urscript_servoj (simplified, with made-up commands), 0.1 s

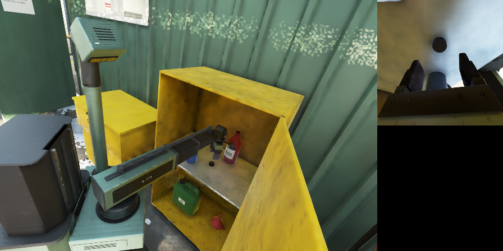R joints -36 137 137 0 -90 -140, 595 397 98, 0 0 -100, -7 -100 0, 67. Torso joints 486. Base. Camera 148 -483 809, 23 85 -48, 97 -18 14
servoj([-0.6299, 0.137, 0.137, -0.0015, -1.5687, -2.4427])
rq_move(73)
set_torso([0.486])
set_base([0.000, 0.000, 0.0000])

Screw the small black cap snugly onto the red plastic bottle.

servoj([-0.6298, 0.137, 0.137, -0.0016, -1.5703, -2.4444])
set_torso([0.481])
set_base([0.000, 0.000, -0.0002])
